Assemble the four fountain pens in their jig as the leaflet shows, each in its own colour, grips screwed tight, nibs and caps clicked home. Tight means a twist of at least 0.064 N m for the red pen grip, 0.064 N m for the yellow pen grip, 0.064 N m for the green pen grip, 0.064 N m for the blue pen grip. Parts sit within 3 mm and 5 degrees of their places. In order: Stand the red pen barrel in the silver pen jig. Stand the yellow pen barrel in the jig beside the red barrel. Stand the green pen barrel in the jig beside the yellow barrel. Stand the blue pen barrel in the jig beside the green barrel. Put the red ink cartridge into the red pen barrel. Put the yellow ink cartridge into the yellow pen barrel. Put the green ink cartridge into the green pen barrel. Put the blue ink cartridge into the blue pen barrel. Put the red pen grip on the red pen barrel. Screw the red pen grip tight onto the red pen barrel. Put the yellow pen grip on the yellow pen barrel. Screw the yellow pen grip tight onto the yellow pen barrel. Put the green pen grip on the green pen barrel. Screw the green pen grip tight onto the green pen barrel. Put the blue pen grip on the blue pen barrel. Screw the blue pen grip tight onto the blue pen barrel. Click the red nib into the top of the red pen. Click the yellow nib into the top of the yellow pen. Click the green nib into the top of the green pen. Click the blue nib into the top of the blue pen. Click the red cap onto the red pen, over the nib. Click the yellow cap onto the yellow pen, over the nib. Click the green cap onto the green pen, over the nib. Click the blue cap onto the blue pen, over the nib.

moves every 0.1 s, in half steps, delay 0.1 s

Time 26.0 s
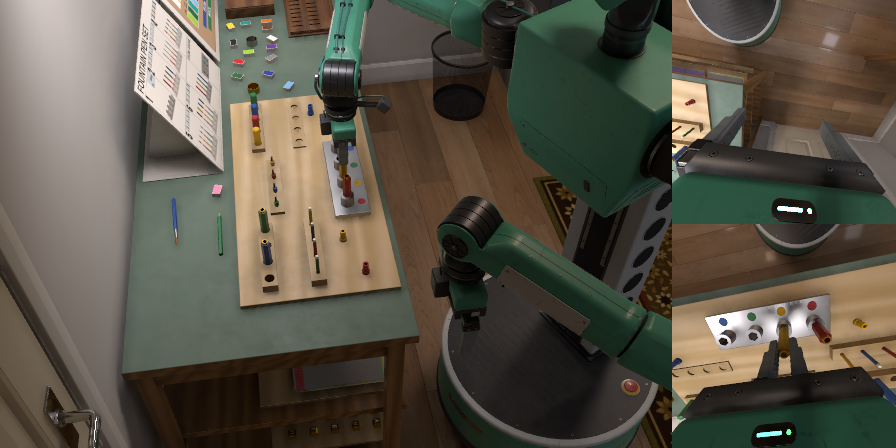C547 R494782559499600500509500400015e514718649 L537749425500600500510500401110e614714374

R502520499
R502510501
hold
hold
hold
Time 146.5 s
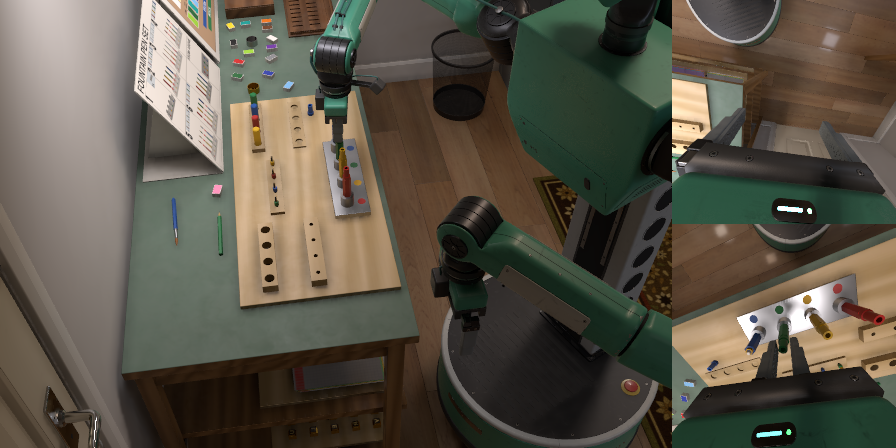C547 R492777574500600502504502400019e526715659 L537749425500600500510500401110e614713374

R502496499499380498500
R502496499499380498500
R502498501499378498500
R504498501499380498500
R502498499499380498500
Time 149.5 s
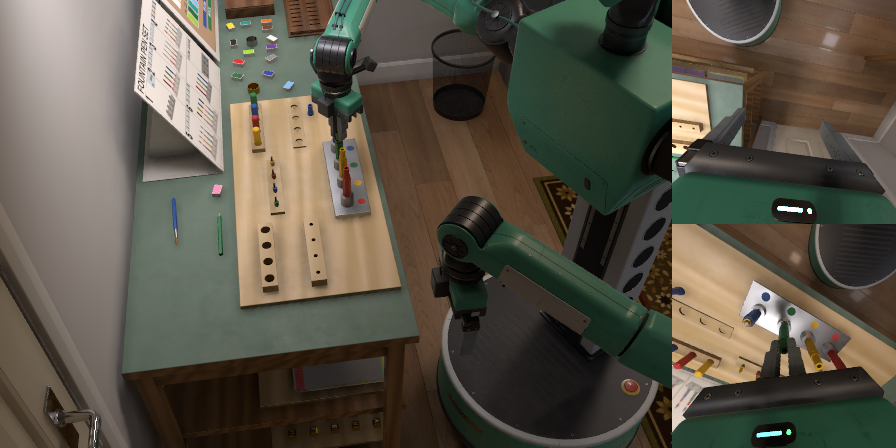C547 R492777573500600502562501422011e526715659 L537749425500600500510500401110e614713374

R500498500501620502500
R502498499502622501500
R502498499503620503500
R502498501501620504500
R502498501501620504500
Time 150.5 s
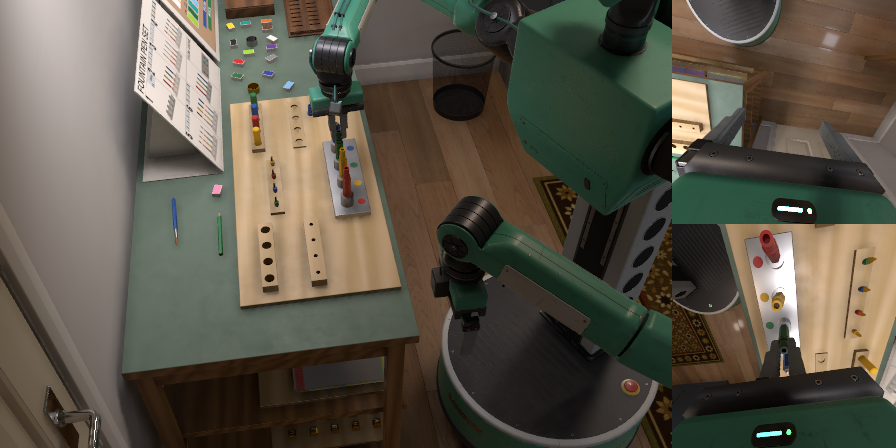C547 R492777573501600502400501494011e526715658 L537749425500600500510500401110e614713374

hold
hold
hold
R502498499501500502510
R502498501501500502507
hold
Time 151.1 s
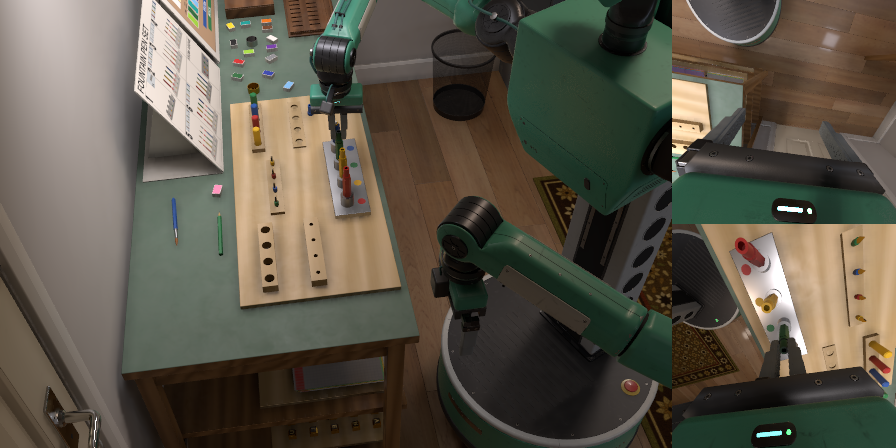C547 R492777573500600501400500505021e526715659 L537749425500600500510500401110e614713374

R502498499
R502498499500474500500
R502498499499428498500
R502498499499392498500
R502498499499380498500
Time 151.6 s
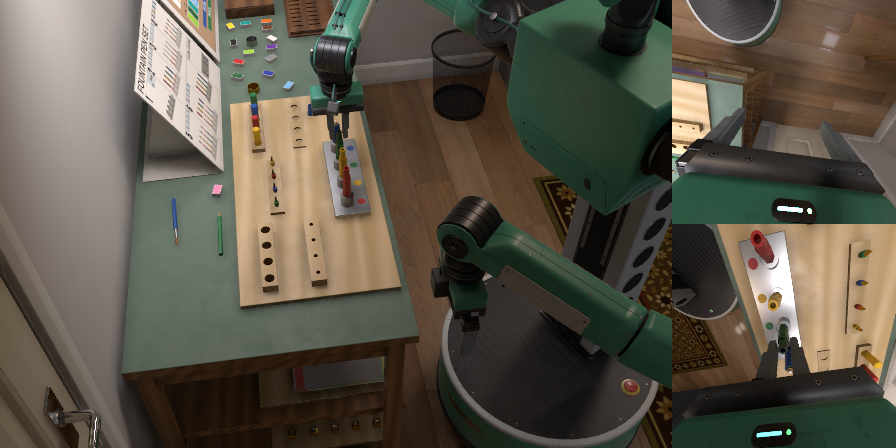C547 R492777574500600502402500482018e526715659 L537749425500600500510500401110e614713374

R502498499499380498500
R504498499499380498500
R504498499499380498500
R502498501499378498500
R502498501499380498500
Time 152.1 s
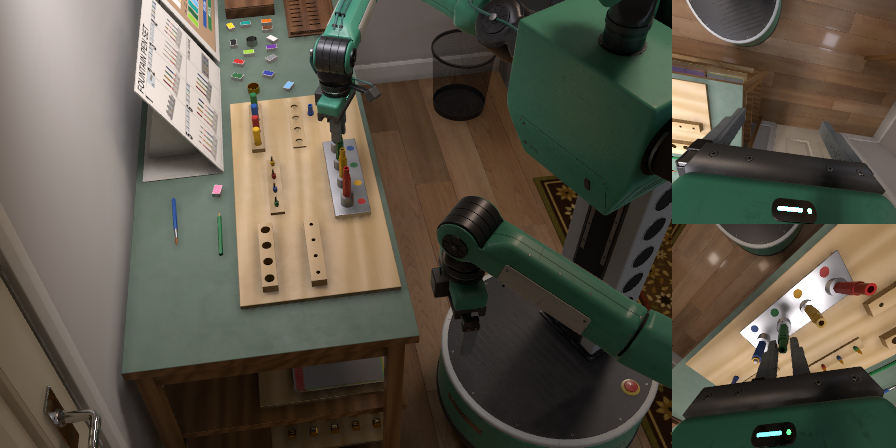C547 R492777573500600502472502404018e526715659 L537749425500600500510500401110e614713374

R502498499499380498500
R502498499499380498500
R502498499499380498500
R502498499499380498500
R502498499499378498500
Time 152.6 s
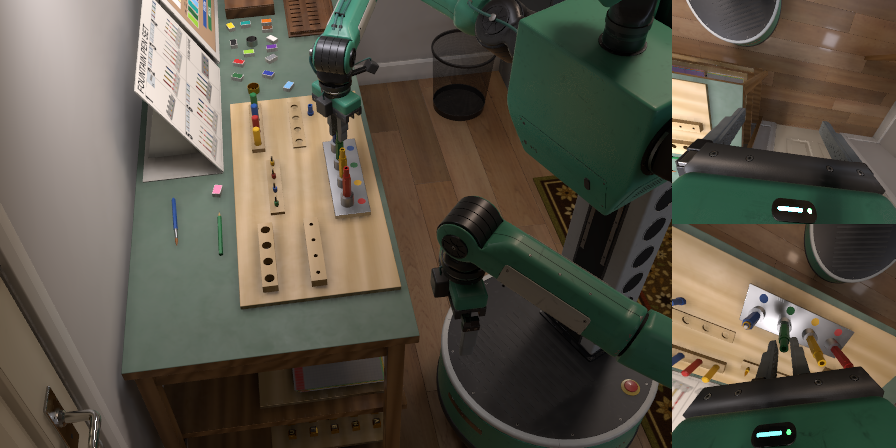C547 R492777574500600502572501431018e526715659 L537749425500600500510500401110e614713374

R502498501499380498500
R502498501499380498500
R502498499498378499500
R502498499498380499500
R504498499500380500500
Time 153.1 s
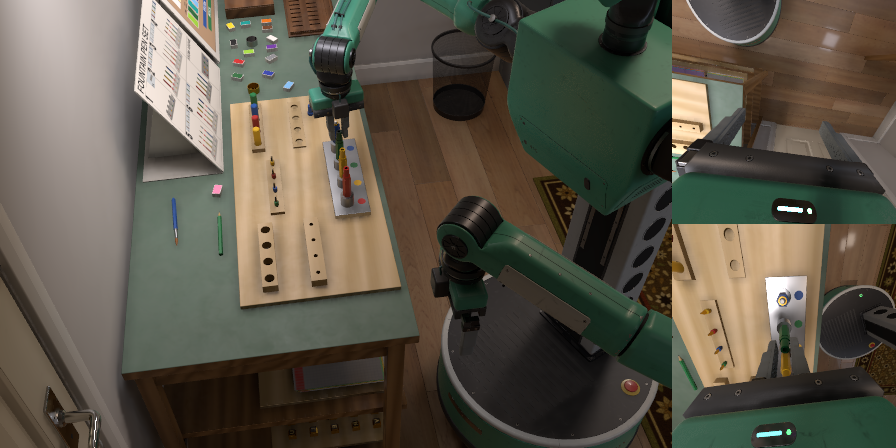C547 R492777574501600502594499534018e526715659 L537749425500600500510500401110e614713374

R504498499500378500500
R502498499499378498500
R502498501499380498500
R502498501499406498482
R502498499500454500500
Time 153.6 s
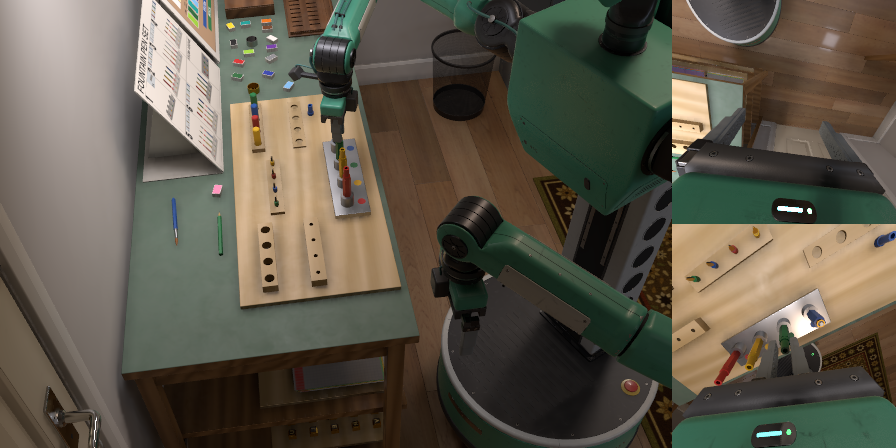C547 R492777574500600502512498599018e526715659 L537749425500600500510500401110e614713374

R502498499500488500500
hold
R502498499500526500500
R502498499501574502500
R502498499501608502500
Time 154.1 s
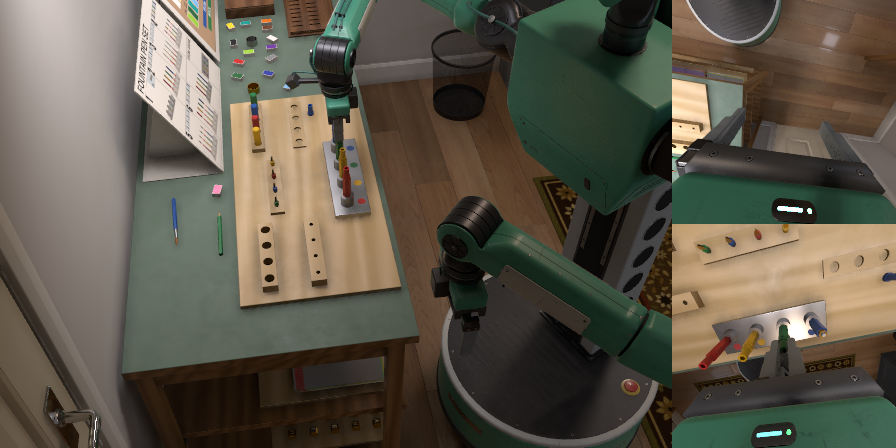C547 R492777574500600502499498600011e526715659 L537749425500600500510500401110e614713374

R502498499501618504500
R502498499501620504500
R502498499501620504500
R502498499501620504500
R502498499501620504500
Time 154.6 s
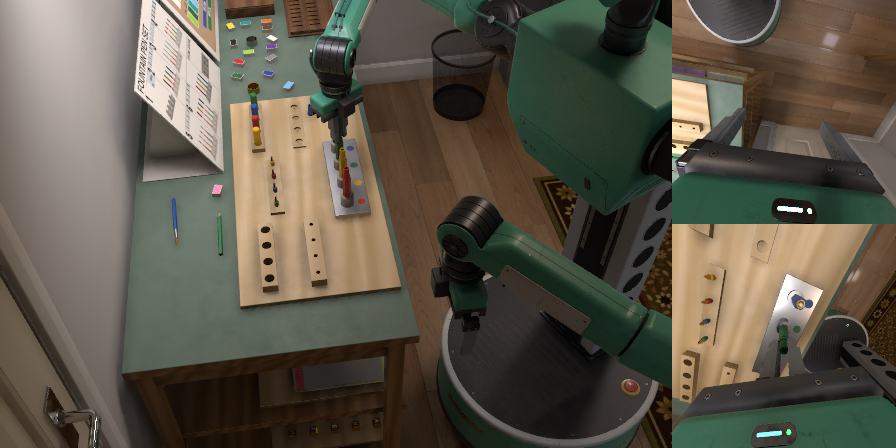C547 R492777574500600502586499552011e526715659 L537749425500600500510500401110e614713374

R502498499501620502500
R502498499501620502500
R502498499501620504500
R502498499501620504500
R500498500501620504500
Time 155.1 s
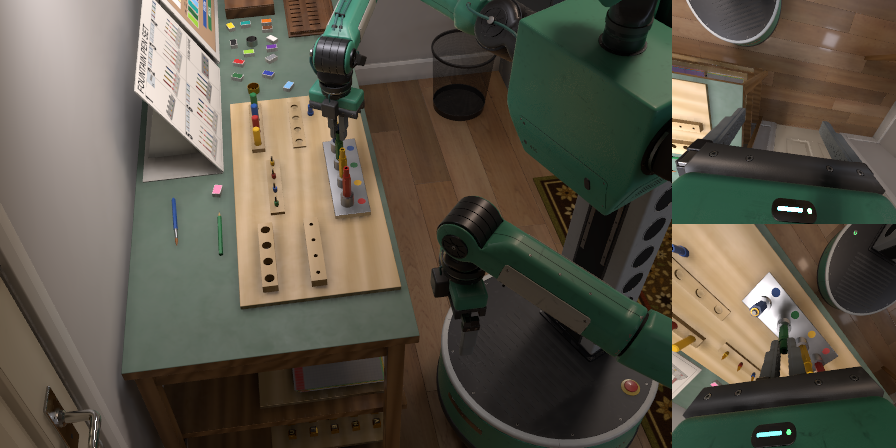C547 R492777573500600502585501447011e526715659 L537749425500600500510500401110e614713374

R500498500501620502500
R501498502501622502500
R502498501501622504500
R502498499501620504500
R502498499501620504500
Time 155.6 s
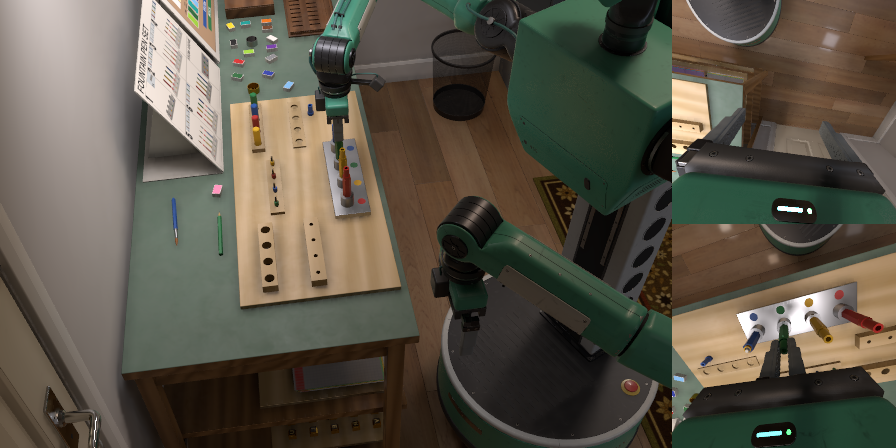C547 R492777573501600502491502400011e526715659 L537749425500600500510500401110e614713374

R502498499501622502500
R502498501501620504500
R502498501503620503500
R502498501502620501500
R500498500501594502500
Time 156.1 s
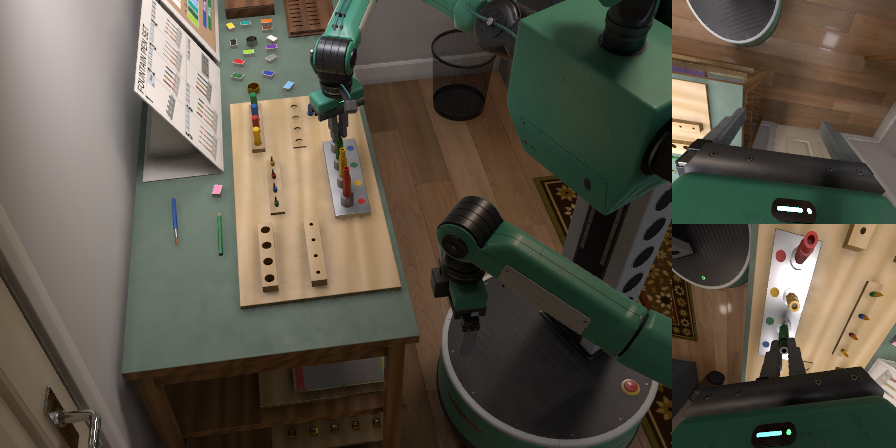C547 R492777573500600502407501463011e526715659 L537749425500600500510500401110e614713374

R502498501501548502500
hold
hold
hold
hold
hold
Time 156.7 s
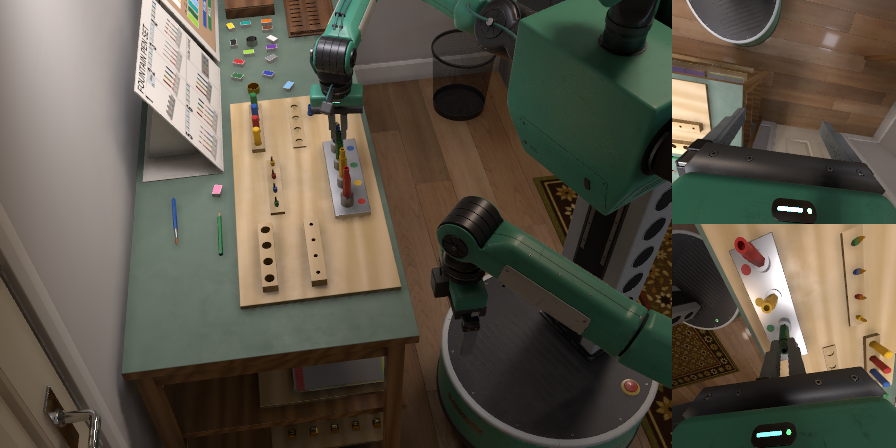C547 R492777573500600501400500505011e526715659 L537749425500600500510500401110e614713374

hold
hold
R502498501502500499510
R502498501502500499507
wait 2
R502498499500474500500
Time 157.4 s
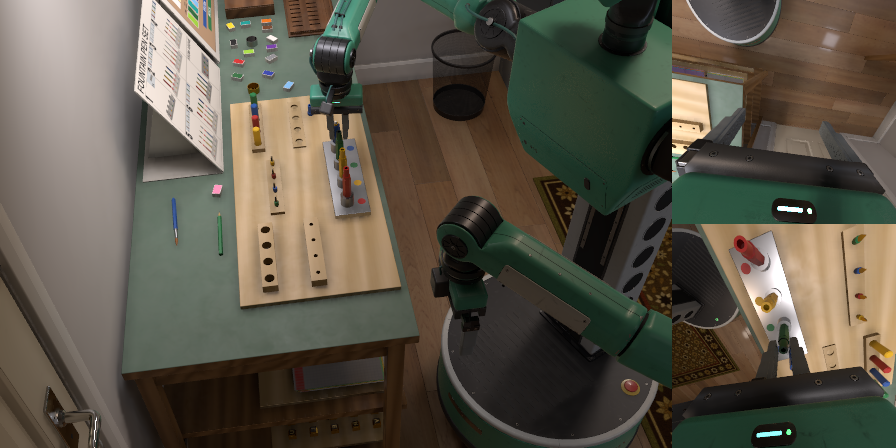C547 R492777574501600502400500505018e526715659 L537749425500600500510500401110e614713374

R502498499498428501500
R502498501498392499500
R502498501499382498500
R502498499499380498500
R502498499499380498500
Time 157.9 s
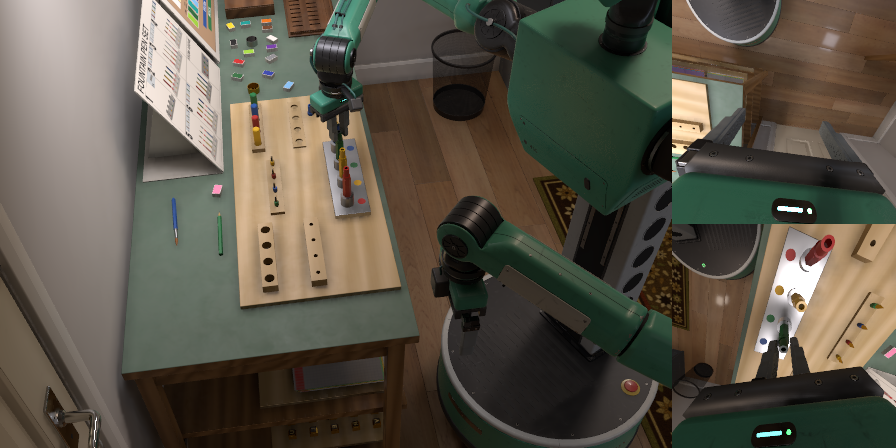C547 R492777574500600502425501433018e526715659 L537749425500600500510500401110e614713374

R502498499499380498500
R504498499499380498500
R504498499499378498500
R502498499499378498500
R502498501499380498500
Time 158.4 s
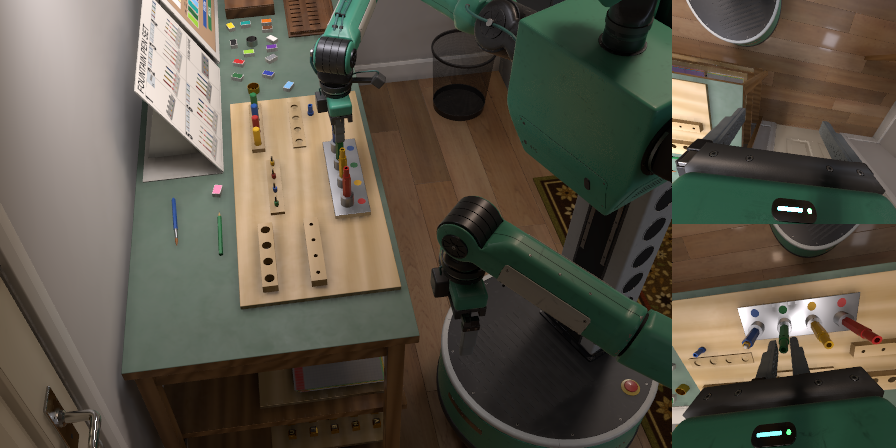C547 R492777574500600502526502404018e526715659 L537749425500600500510500401110e614713374

R502498501499380498500
R502498499499380498500
R502498499499380498500
R502498499499380498500
R502498501499380498500
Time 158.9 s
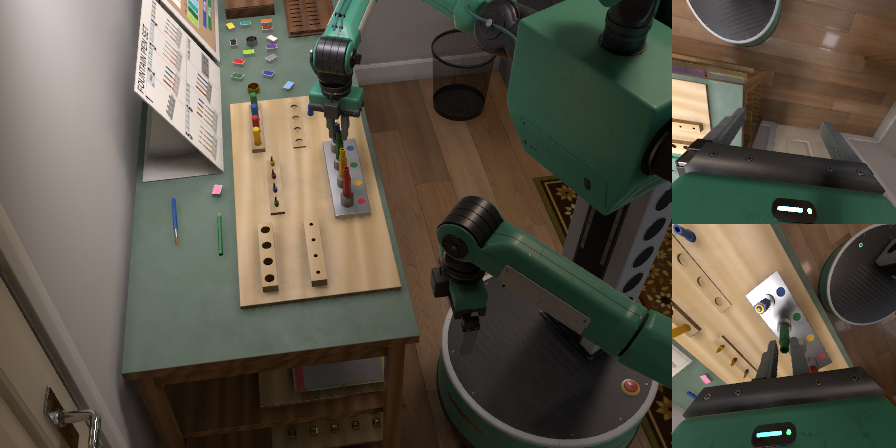C547 R492777574500600502598500480018e526715659 L537749425500600500510500401110e614713374

R502498499499380498500
R502498499498378499500
R504498499498380499500
R504496501499380498500
R502498499499378498500
